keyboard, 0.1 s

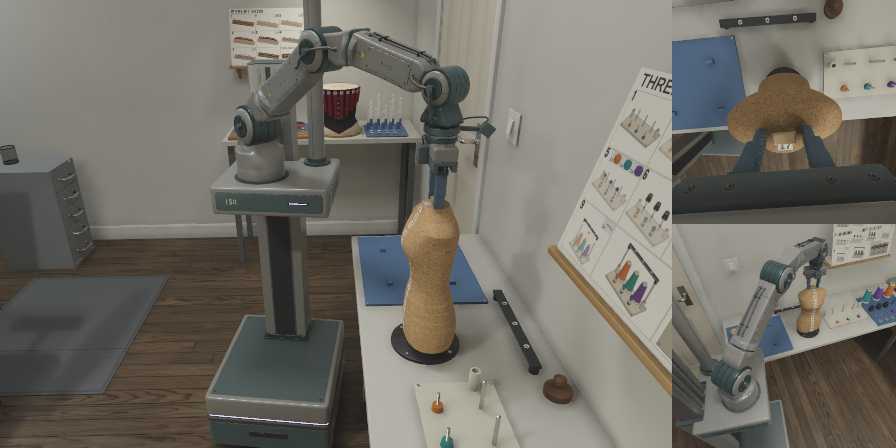R 200 381 940, 0 100 0, 1 0 -100, 44. Base. Camera 740, -1 42 91, 100 2 0

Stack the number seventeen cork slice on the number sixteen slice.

> a1 r4
